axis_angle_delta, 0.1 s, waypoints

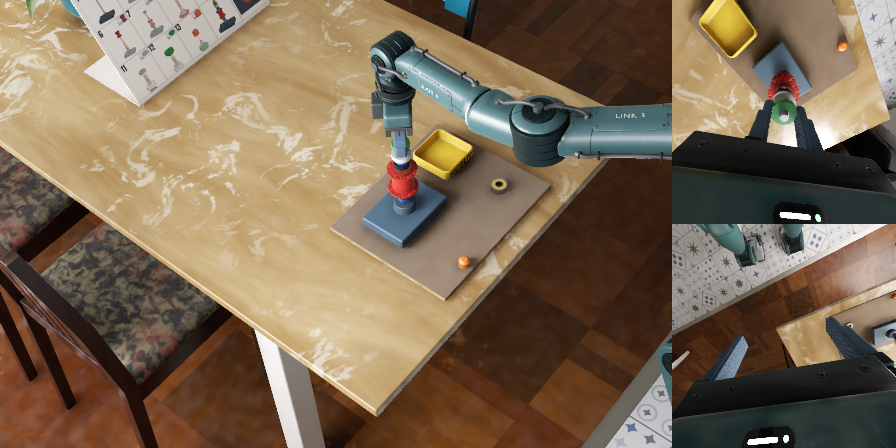R 286 40 365, 0 0 -100, 0 100 0, 110. L 568 477 214, -1 0 -100, -78 62 1, 30. Camera -449 1240 1573, 54 -32 -78, -60 -79 -9

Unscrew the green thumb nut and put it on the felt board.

right position: 0.0 0.0 -0.1
left position: 0.0 0.0 0.0; rotation: 0.02 0.00 1.00 51.2; gripper: 0.0
